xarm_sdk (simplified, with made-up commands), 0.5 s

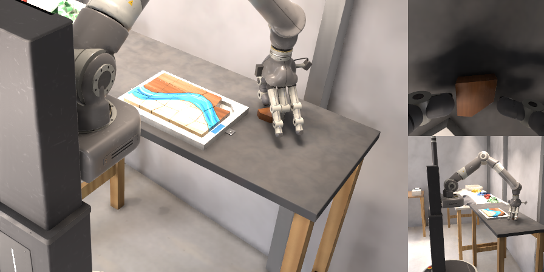R 611 -199 30, 0 -1 -100, -62 -78 0, 47, tips 0 -36 158, 30 125 157, 0 34 160, -30 124 157. Base. Camera -679 -729 926, 70 40 -59, 55 -83 9
arm.set_servo_cartesian([610.6, -198.6, 29.7, 179.7, -0.2, -38.6])
arm.set_gripper_position(262)
arm.move_thumb(0.0, -36.5, 157.7)
arm.move_index(30.3, 124.7, 156.8)
arm.move_middle(0.0, 33.8, 159.7)
arm.move_ring(-30.3, 124.4, 156.8)
base.move(0.0, 0.0, 0.0)

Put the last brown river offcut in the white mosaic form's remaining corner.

arm.set_servo_cartesian([610.4, -198.5, 22.9, 179.7, -0.3, -38.6])
arm.set_gripper_position(208)
arm.move_thumb(0.0, -31.8, 158.1)
arm.move_index(30.3, 124.7, 157.8)
arm.move_middle(0.0, 28.0, 160.2)
arm.move_ring(-30.3, 125.4, 156.8)
